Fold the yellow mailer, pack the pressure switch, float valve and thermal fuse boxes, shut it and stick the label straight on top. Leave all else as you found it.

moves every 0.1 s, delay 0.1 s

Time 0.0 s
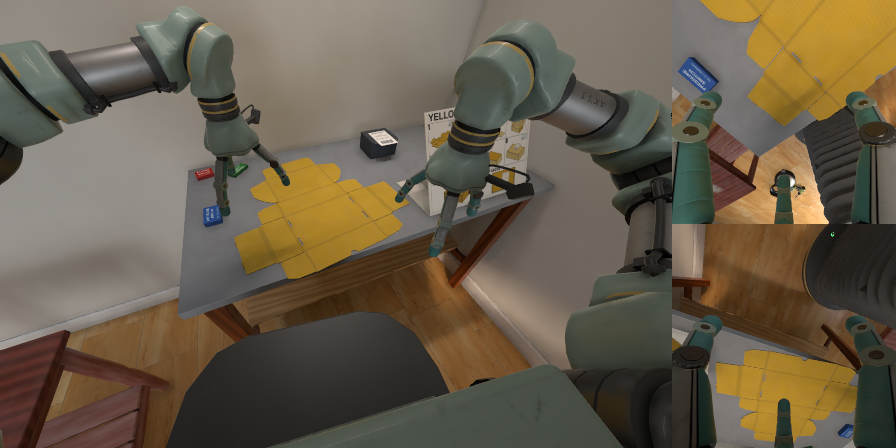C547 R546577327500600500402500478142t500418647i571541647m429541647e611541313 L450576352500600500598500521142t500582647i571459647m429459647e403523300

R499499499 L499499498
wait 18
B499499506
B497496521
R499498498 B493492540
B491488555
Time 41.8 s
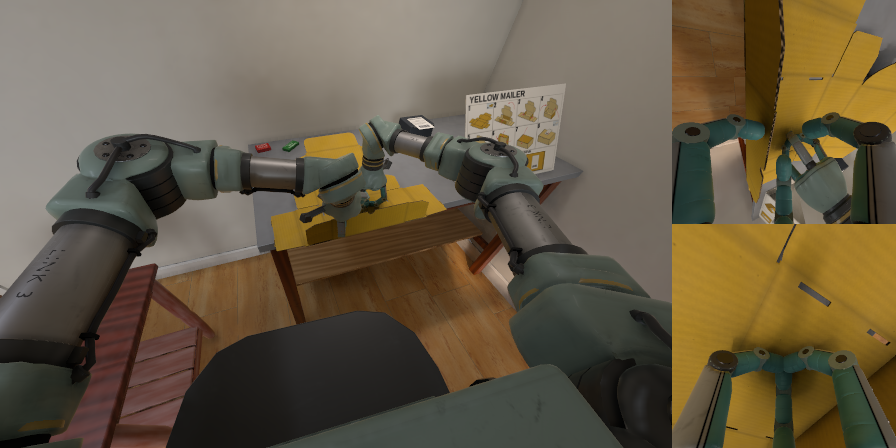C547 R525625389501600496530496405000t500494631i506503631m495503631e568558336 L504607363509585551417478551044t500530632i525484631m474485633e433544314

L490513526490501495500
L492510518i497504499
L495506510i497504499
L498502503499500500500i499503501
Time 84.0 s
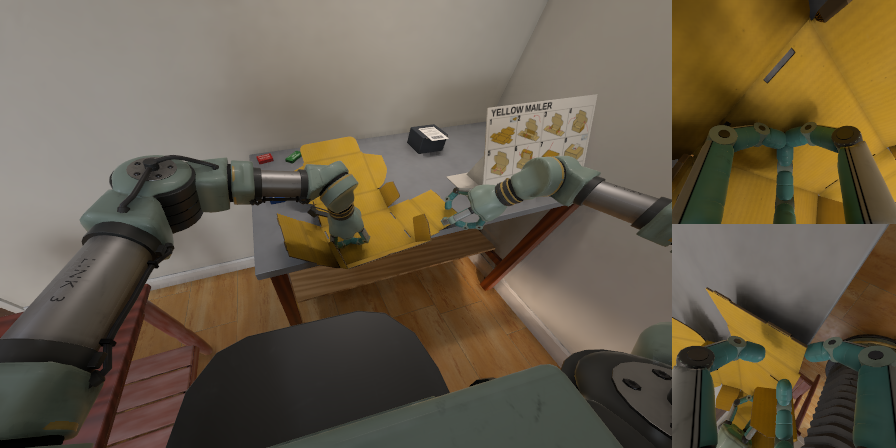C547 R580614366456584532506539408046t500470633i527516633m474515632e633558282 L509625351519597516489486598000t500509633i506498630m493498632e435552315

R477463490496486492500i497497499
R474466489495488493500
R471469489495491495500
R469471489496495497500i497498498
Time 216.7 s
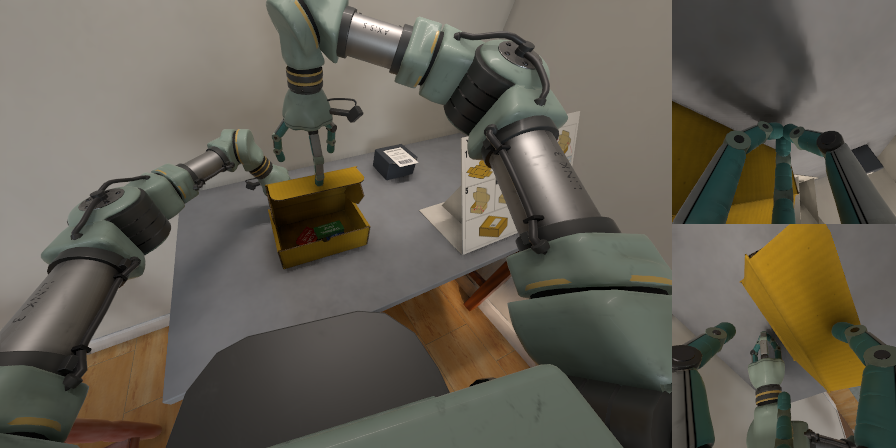C547 R485570361497600507434504425119t500433647i559534647m442534647e552526334 L472619386546588515467500595000t500506646i507496646m493495646e419563310

R503538488495500498500 L530499493
R502535493495500498500 L523499492
R501532497496500498500i496500501 L516499492
R499528500496500499500i494499501
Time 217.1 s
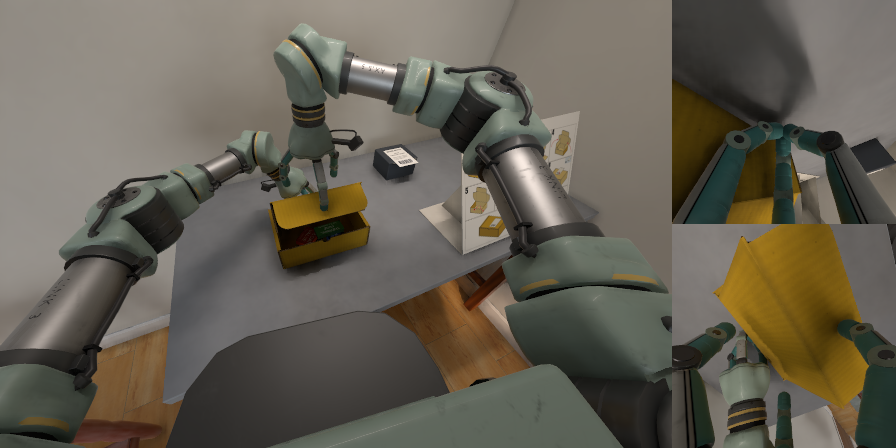C547 R486582357499600501434500425123t500433647i564536645m442534647e553532335 L481619384546587516467500595000t500506646i507496646m493495646e422563311

R498524502497500499500i493497501 L503499495
R498519503i491496502 Li495501498
R499514503500500500500i488495502 L502499496500500500500t500497498
R499511502i487495503
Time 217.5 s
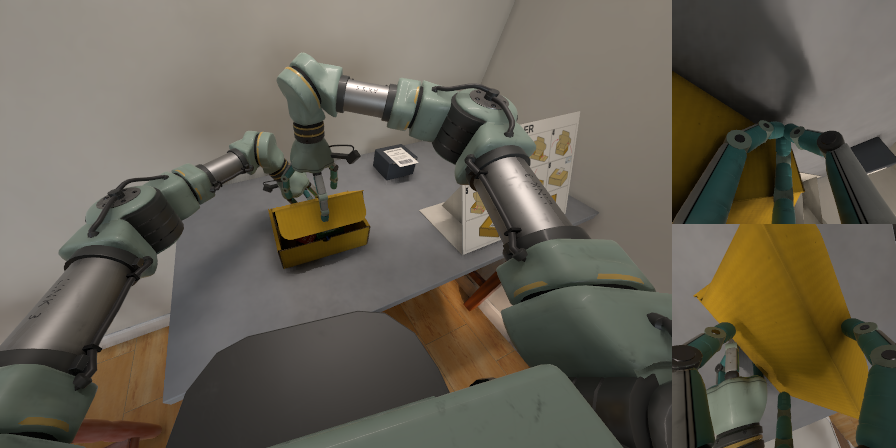C547 R486590358501600496434498425124t500433647i566537644m442534647e552538336 L482619383546588516468500595000t500507646i508497646m493495646e422563311

R499508502i485494503 L502499497
Ri485494503
R499501501i485493503 Li496500498
Ri485494503
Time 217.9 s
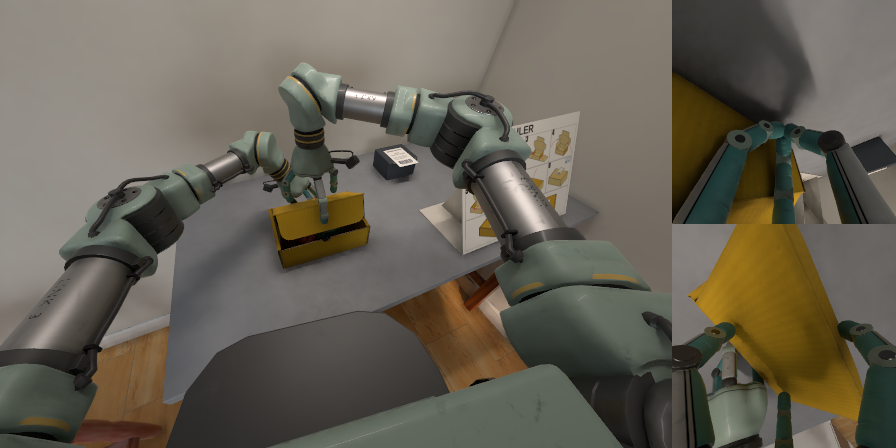C547 R486593358501600496434498425121t500433647i561535646m442534647e551540337 L481619383546588515468500595000t500507646i508498646m493496646e422563311

Ri486494503 Lt500497498
Ri487495502
Ri488495502
hold
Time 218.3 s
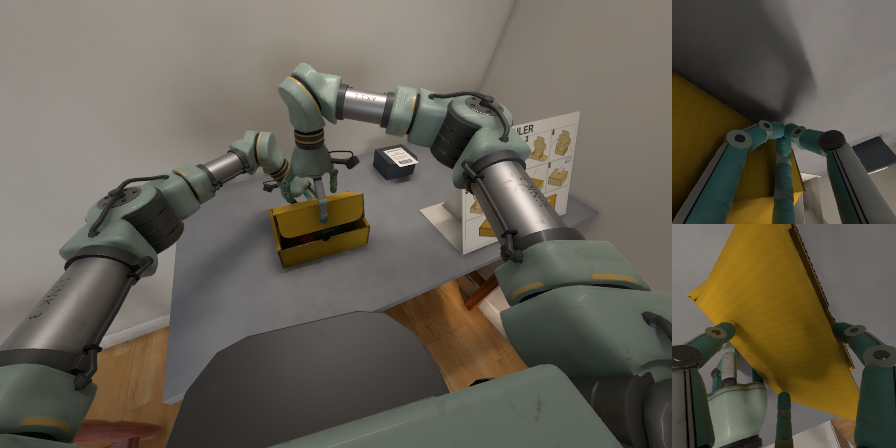C547 R486593358501600496434498425118t500433647i557533647m442534647e551540337 L482619383546588515468500595000t500508646i508498646m494496646e422563311

Li496499498
hold
Ri490497501 Lm505502498
hold
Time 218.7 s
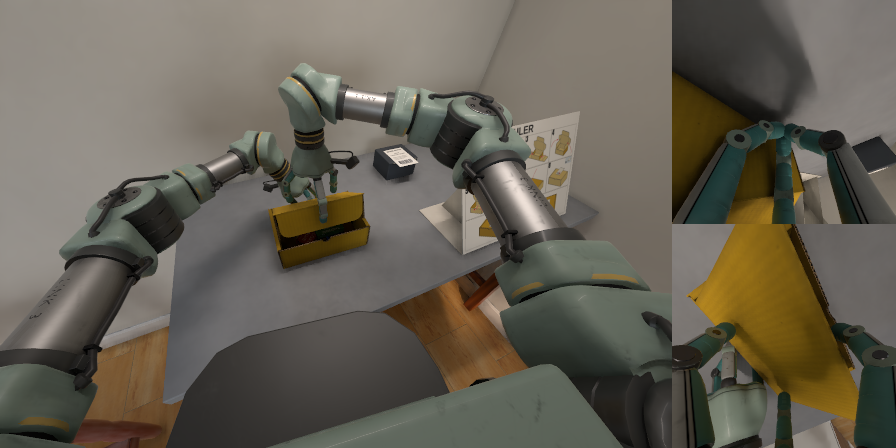C547 R486593358501600496434498425117t500433647i557532647m442534647e551540337 L482619383546588515468500595000t500507646i508498646m494496646e422563311

R499502500i491497501 Lt500497499
R500509498502499501500
R501515496504499501500i492498501
R502517493509499503500
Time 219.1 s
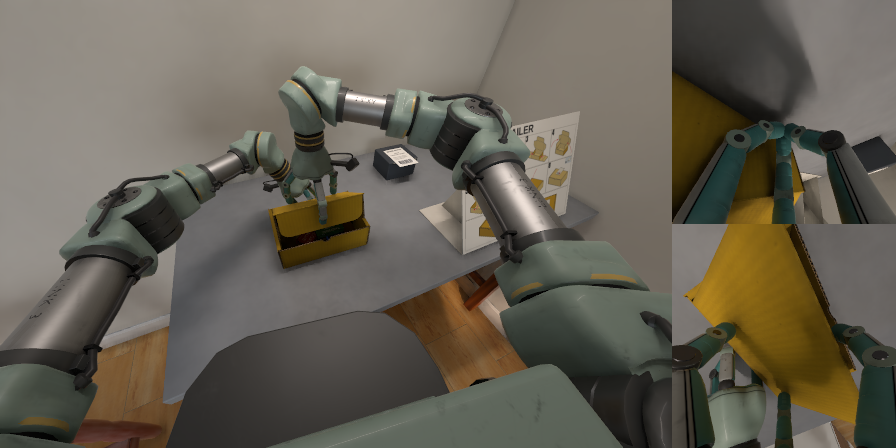C547 R486595358500600497435498424117t500433647i556533647m442534647e552541337 L482619383546588515468500595000t500508646i508497646m494496646e422563311

R503516491511500504500i494497501
R504516487510500504500
R505517488502500501500i495497501m502500500
R504517491492500497500i495497501m503501501
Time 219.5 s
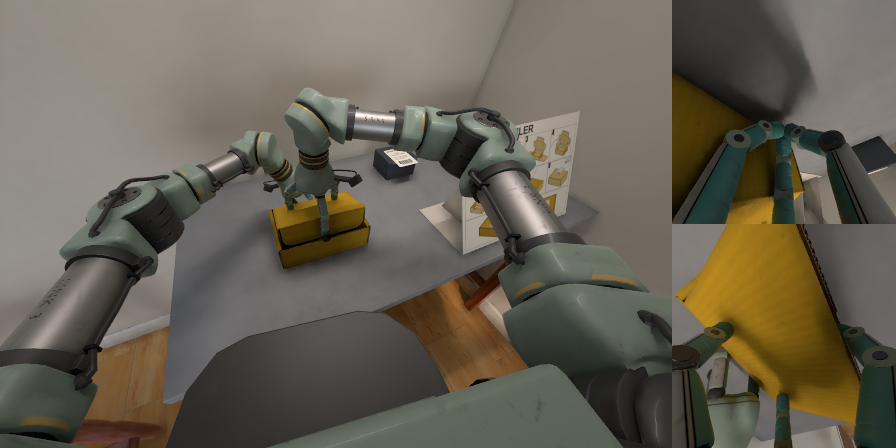C547 R486599355496599510435505424120t500431646i556534647m439532646e557546337 L482619383546588515468500595000t500507646i508497646m494496646e422563311

R502516494486500495500t500503501i495497501
Rt500504501m505503501
R501499497492501497500t500511501i499498501m511499501
R501476499t500514500i504501499m512495500
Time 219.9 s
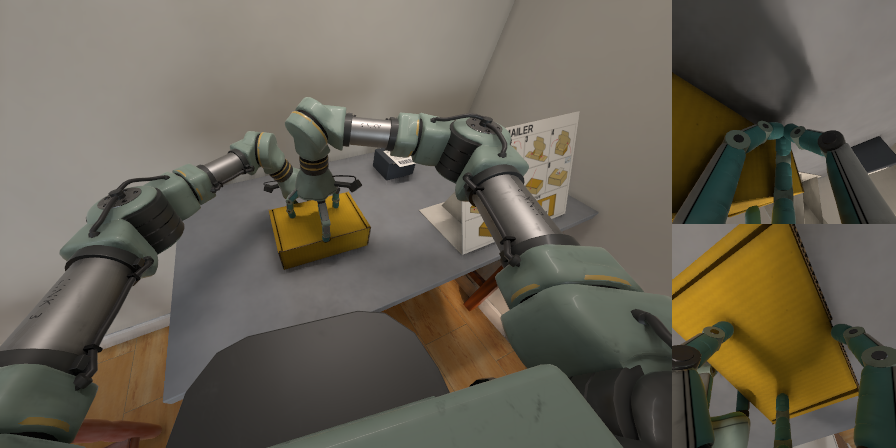C547 R487603354499600499435499424119t500431646i554533648m439534646e556548337 L482619383546588515468500595000t500507646i508496646m494496646e422563311

R501465498t500512500m512494500e494481499
R500469499i504502499m510494500
Rt500503500m511494500
Rt500504500m509495500
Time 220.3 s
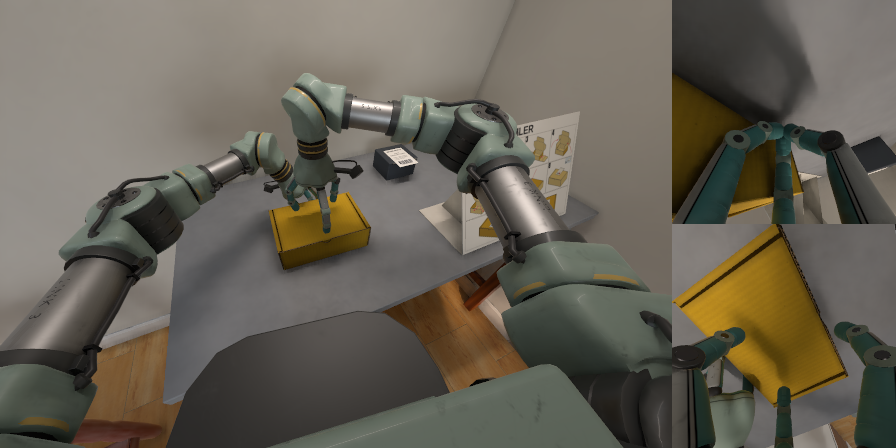C547 R487595353501600497435498424104t500444647i560535647m453527646e555543337 L482619383546588516468500595000t500507646i508496646m494496646e422563311

Rt500505500m505497500
Rt500506500m503498500
R500498498t500505500 Li496501499
Rt500505500
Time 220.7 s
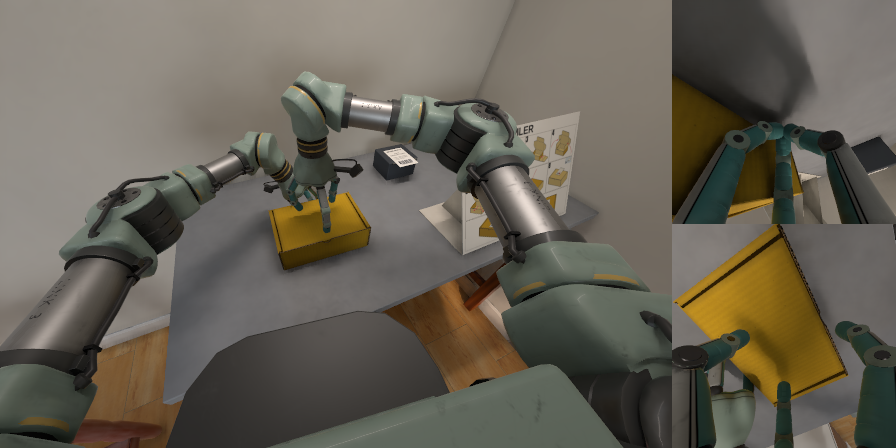C547 R487595353501600496435498424096t500450647i561535647m460523646e554543337 L482619383546588516468500595000t500507646i508496646m494496646e422563311

Rt500501500i497498500m501499500
Rt500508499i480488501m516491497 Li496502498
Rt500502500i498498500m501500500
Ri495497499m498501500
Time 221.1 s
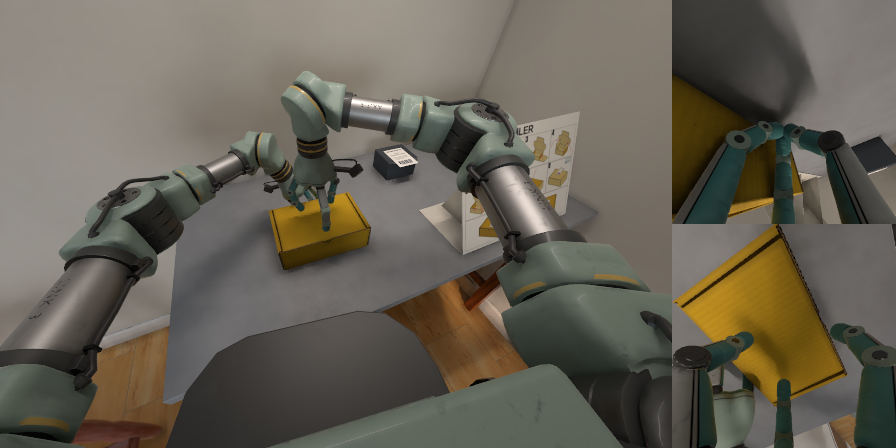C547 R487594353501600496435498424076t500456646i550529648m469518645e555543337 L482619383546588516468500595000t500507646i508496646m494496647e422563311

Ri497498499
Rt500495502i497498500m492505502
Rt500486503i506503502m487508503
Rt500475502i513508501m475515502
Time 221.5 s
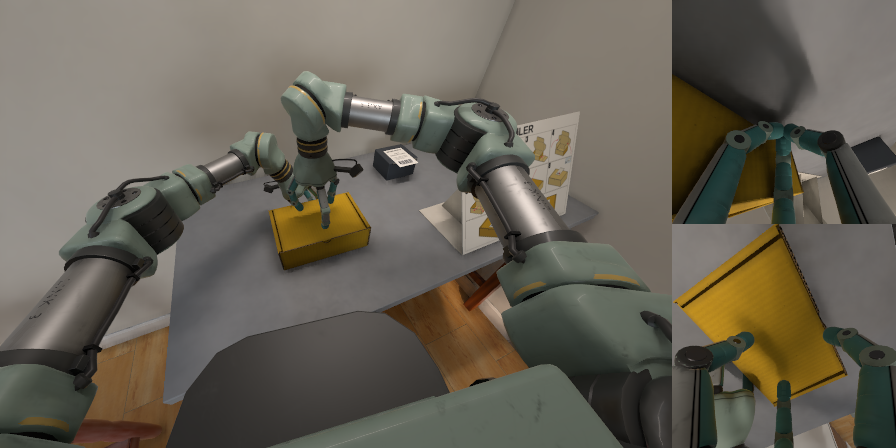C547 R487594353501600497435498424085t500452648i549528647m460523647e555543337 L482619383546588516468500595000t500507646i508496646m494496647e422563311

Rt500470499i520512499m474515499
Rm482510498
Rm488506497
Rt500496499
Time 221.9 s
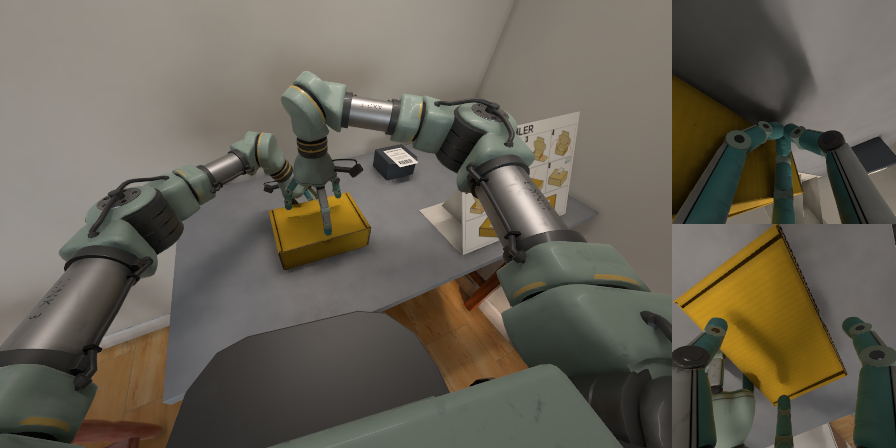C547 R487594353501600497435498424142t500421648i570541647m433539647e555543337 L482619383546588516468500595000t500507646i508496646m494496647e422563311

Rt500496499
Rt500502500i497498500m503499500 L498498498
Rt500514499i490494500m511494500 L481491501500502501500t500503499i500499499m500500499
Rt500512500i490494500 L459483503500504502500t500515501i510494501m489493501
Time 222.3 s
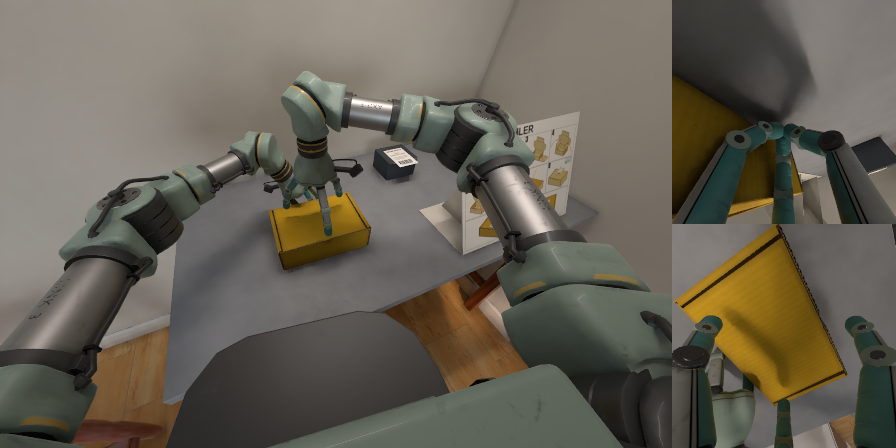C547 R487594353501600497435498424142t500420647i569540647m431539647e555543337 L482619383546588516468500595000t500507646i508496646m494496647e422563311

Rt500510499i491495499m509495499 L442476502499502503500t500523500i516490500m482489500
Rt500506500i491495500m509495500 L437474495498498503500t500521501i516490501m482490501
Rt500505500i490494500m510494500 L441474485496489504500t500512500
Rt500505500i489494500m511494500 L446474477494481504500t500503500m494497500
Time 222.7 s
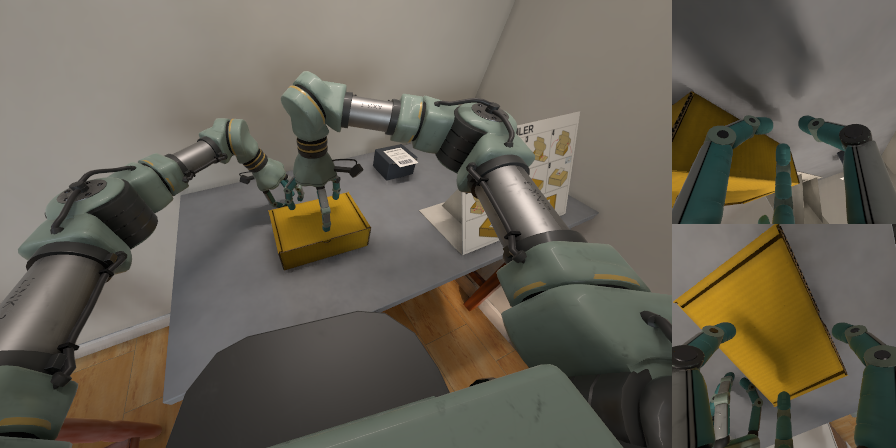C547 R487594353501600496435498424111t500435647i555532647m446531647e555543337 L460611383542590514466501594041t500531646i523487647m477486647e410556308

Rt500506500i490494500m510494500 L456478472493474504500i502499500m498499500
Rt500507500i490494500m510494500 L463481472492471504500
Rt500508500i490494500m510494500 L470484475491470503500t500499500
Rt500508500i490494500m510494500 L474485477491470503500m500501500
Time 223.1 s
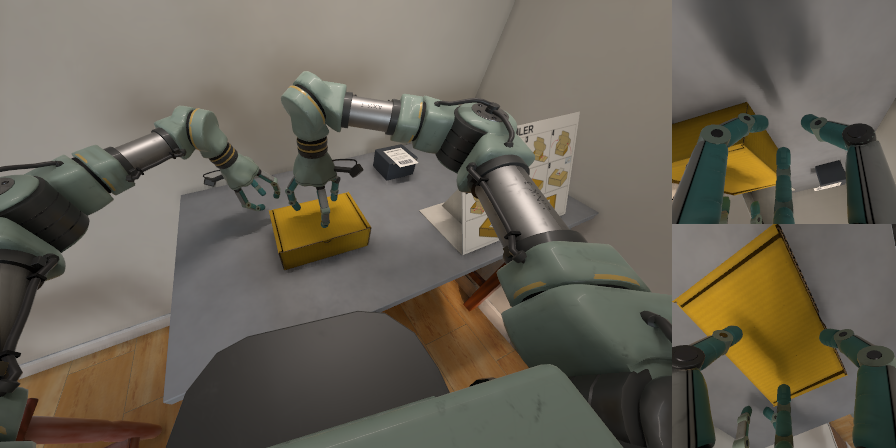C547 R488594353501600497435498424088t500443647i543525647m458524647e555543337 L446604374532593519438506578043t500530646i525486647m475485647e395550300

Rt500509500i490494500m510494500 L476486479491470503500t500499500
Rt500509500i490494500m510494500 L478487479491471503500
Rt500509500i489494500m511494500 L478486479491471503500t500499500
Rt500512500i489494500m511494500 L478487479491471503500
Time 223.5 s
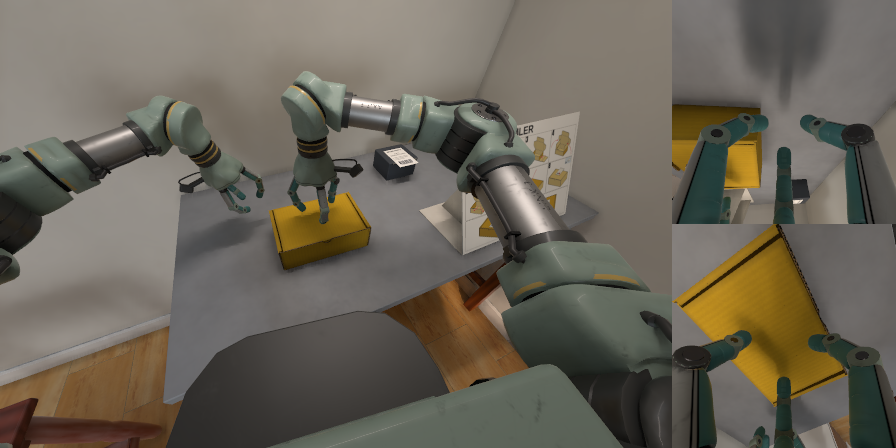C547 R487594353501600496435498424063t500454647i531518647m469517647e555543337 L437600367522596519414510550042t500529646i525486647m475485647e388545295

Rt500512500i490494500m510495500 L478486479492470503500
Rt500513500i495497500m505497500 L477487479491470502500
Rt500513500i496498500m503498500 L476486478491470502500
Rt500503499i496497499m504497499 L475486476491471503500
